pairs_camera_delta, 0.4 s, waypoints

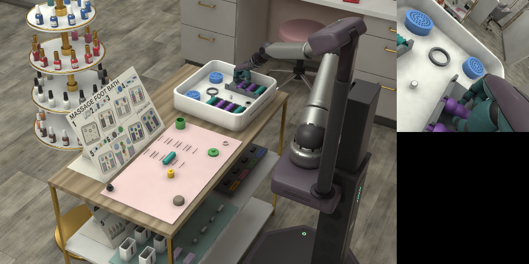R 200 -221 2664, 1 79 61, -84 -33 44, 11, tips 16 28 124, 15 64 125, 6 45 62, -10 42 56, -22 41 51. Base. Camera 1474, 0 -80 -60

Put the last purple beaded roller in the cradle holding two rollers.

position x=-1 y=-2 z=-1 rotation rx=+0.0 ry=+0.0 rz=+0.1 grip=+4 thumb thumb_x=+0 thumb_y=-4 thumb_z=+0 index index_x=+0 index_y=+3 index_z=+0 middle middle_x=+0 middle_y=+0 middle_z=+0 ring ring_x=+0 ring_y=+0 ring_z=+0 little little_x=+0 little_y=+0 little_z=+0 | base forward=+0 left=+0 turn_left=+0.0
